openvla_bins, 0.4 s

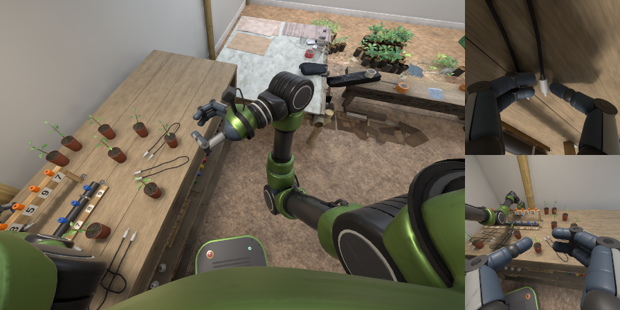R -93 -67 429, -94 5 33, 13 -85 50, 27, tips 0 -23 129, 12 22 131, -12 22 131. L -830 266 700, 10 54 83, -44 -73 53, 20, tips 0 19 130, 12 -18 131, -12 -18 131. Base. Camera 1608, 0 -51 -86

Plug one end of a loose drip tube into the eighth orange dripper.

128 128 128 128 128 128 56 128 128 128 128 128 128 128 128 128 128 117 109 128 128 128 40 128 128 128 128 128 128 128 130 127 128 128 128
